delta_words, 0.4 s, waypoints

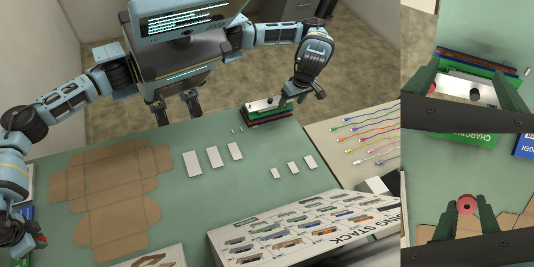R -497 779 93, 0 100 0, -67 0 75, 29. L 362 729 589, 0 100 0, -93 0 -36, 80. Base. Camera 867, 0 85 52, 100 0 0

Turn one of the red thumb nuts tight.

R right 117 up 17 away 86 ccw 23 close 8 L right 0 tipaway 0
